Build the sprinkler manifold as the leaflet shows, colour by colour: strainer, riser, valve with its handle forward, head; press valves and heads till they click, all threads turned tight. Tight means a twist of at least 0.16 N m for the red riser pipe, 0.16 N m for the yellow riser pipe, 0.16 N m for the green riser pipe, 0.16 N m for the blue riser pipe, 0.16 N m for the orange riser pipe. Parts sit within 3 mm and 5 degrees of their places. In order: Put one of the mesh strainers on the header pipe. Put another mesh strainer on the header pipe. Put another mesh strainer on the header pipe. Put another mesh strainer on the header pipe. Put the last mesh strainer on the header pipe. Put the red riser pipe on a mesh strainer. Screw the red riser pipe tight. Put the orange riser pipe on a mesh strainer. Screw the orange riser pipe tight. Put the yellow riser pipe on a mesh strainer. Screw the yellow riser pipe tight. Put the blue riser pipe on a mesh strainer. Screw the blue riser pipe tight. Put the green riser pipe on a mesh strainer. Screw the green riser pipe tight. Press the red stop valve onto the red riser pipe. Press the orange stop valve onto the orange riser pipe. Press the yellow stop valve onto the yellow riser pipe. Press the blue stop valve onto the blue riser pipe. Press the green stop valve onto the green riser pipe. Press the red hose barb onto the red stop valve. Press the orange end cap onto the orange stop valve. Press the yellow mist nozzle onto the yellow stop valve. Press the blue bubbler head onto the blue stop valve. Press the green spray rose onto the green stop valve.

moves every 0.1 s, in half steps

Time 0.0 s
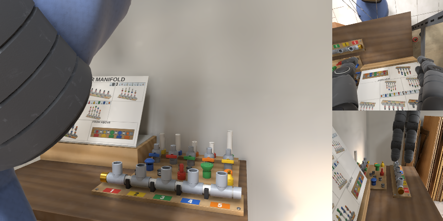C508 R409500465500600500414500551152t500408677i515590678m485590678e497395399

R499498498t500501500i500499500m500499500
R499494498t500509500i500491500m500491500
R502488499t500512500i500488500m500488500
R512488499t500511499i500489499m500489499
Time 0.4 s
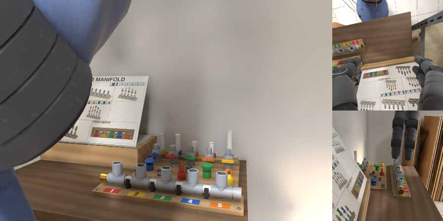C508 R410498466500600500414500551138t500419677i515579679m485579679e497395398

R525494496500498500500t500508499i500490499m500490499
R538506497t500506500i500489500m500489500
R544518499500498500500t500506500i500488500m500488500
R546526498500496500500t500506500i500488500m500488500
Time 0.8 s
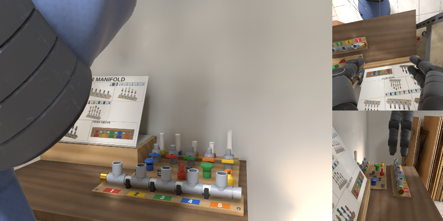C508 R419501465499600500413500550116t500427677i515566678m485566678e504396397

R546532498500496500500t500507500i500488500m500488500e542514496
R546532498500496500500t500508500i500488500m500488500
R545532496502496499500t500509500i500488500m500488500
R546534498502496499500t500509500i500488500m500488500
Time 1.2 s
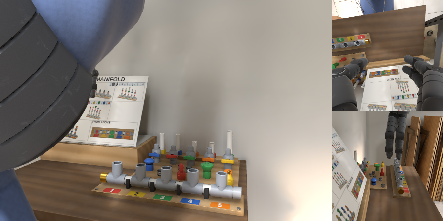C508 R429509464499600500412499547091t500437677i515551678m485551678e513399396

R546534498500496500500t500509500i500488500m500488500
R546532498500496500500t500509500i500488500m500488500
R546534498500496500500t500510500i500488500m500488500e541518494
R544534499500496500500t500510500i500488500m500488500e538516494
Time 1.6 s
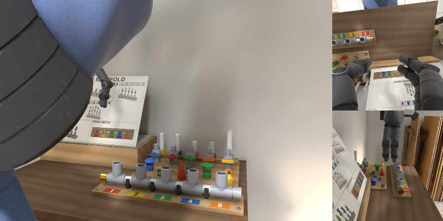C508 R441517464499600500410499544066t500449677i515537678m485537678e522403394

R543532497500496500500t500512500i500495500m500495500
R544534499502494499500t500512500i500495500m500495500
R546534498503494500500t500512500i500497500m500497500
R545534496i500499500m500499500
